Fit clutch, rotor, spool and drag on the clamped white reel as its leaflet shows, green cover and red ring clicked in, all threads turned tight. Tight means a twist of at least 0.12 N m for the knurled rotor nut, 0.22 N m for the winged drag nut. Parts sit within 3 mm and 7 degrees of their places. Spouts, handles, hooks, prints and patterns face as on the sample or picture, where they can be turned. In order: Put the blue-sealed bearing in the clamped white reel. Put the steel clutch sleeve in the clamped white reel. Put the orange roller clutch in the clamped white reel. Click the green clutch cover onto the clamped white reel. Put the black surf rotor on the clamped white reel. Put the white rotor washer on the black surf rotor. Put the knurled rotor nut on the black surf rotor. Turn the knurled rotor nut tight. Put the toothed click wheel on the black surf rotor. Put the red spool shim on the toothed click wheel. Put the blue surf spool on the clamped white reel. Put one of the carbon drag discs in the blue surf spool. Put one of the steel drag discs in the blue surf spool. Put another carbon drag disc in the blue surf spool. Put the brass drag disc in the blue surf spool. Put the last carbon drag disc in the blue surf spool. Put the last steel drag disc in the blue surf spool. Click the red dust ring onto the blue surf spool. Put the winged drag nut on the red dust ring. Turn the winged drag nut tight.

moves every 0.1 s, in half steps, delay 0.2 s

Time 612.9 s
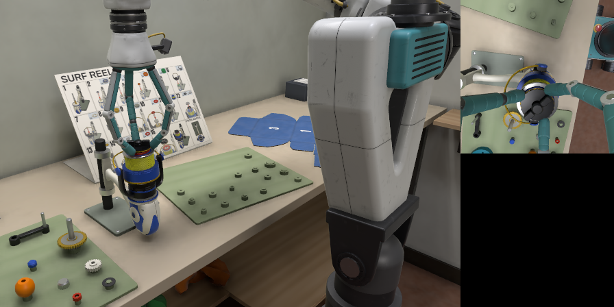C523 R458570423500600499538500408038t500475698i525503698m484520699e519490488

Rt500498500i500503500m497500500
Rt500495500i503506500m494501500
Rt500494501i503509501m493498501
Rt500497501i501510501m494497501
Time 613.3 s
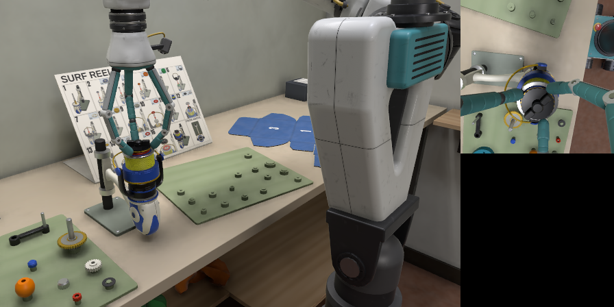C523 R458569423500600499537500407043t500472699i527505698m480521699e519490488

Ri500506501m496496501
Ri499503500m498498500
hold
Rt500499500m499499500
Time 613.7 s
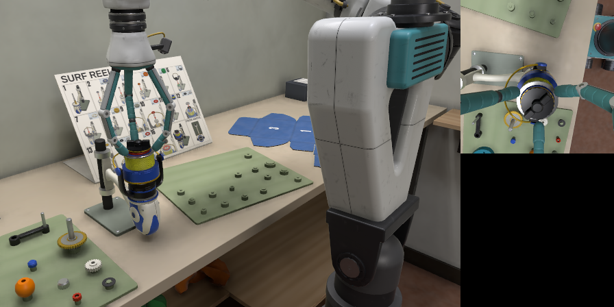C523 R458569423500600499537500407052t500468699i529516699m473517700e519490488

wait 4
R500500497
hold
hold
R500486497t500494500i505503500m495503500
R500472497t500489500i510506500m490506500
R500450497t500485500i513508500m486508500
R501432496t500484500i515509500m485509500
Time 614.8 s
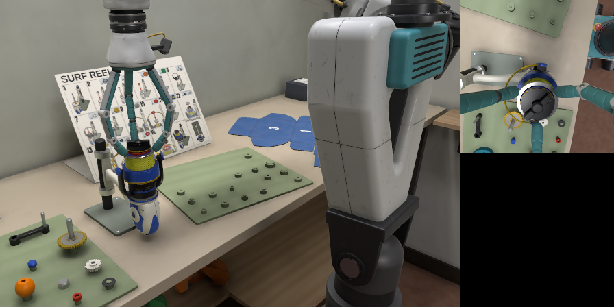C523 R458569423500600499537500407055t500466699i529517699m471517700e519490488

R501416496t500483500i515509500m485509500
R501410496t500488500i511506500
R500418497
R500434497
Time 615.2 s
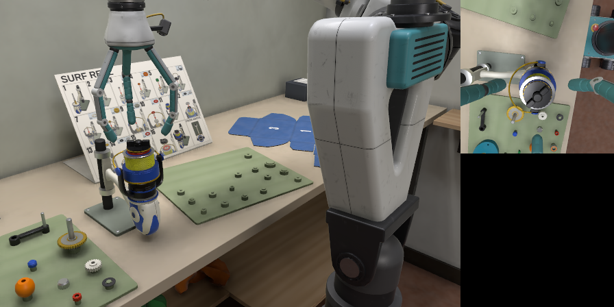C523 R458559423499600499537500407098t500445700i547527699m452528700e520485487

R500460497
R500480497
hold
hold
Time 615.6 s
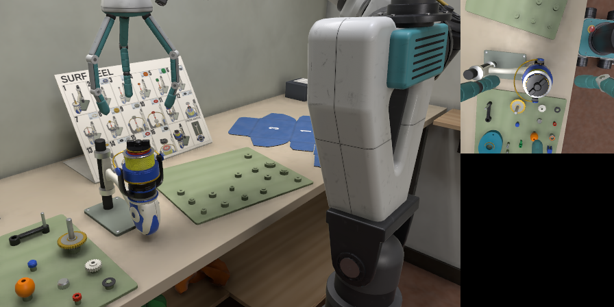C523 R458548423500600499537500407109t500439700i553530699m447530700e522480485

hold
hold
hold
hold
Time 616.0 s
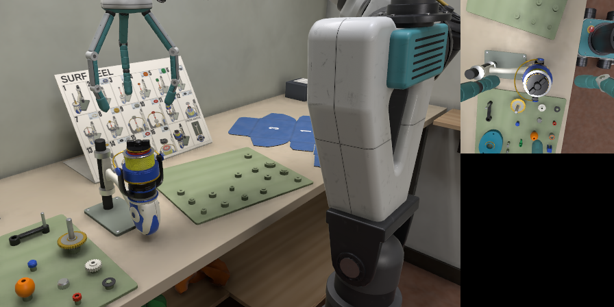C523 R458547423500600499537500407109t500439700i553530699m447530700e522480485

hold
hold
hold
hold
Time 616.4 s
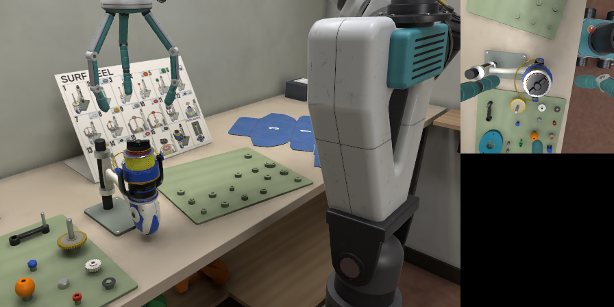C523 R458547423500600499537500407109t500439700i553530699m447530700e522480485

done
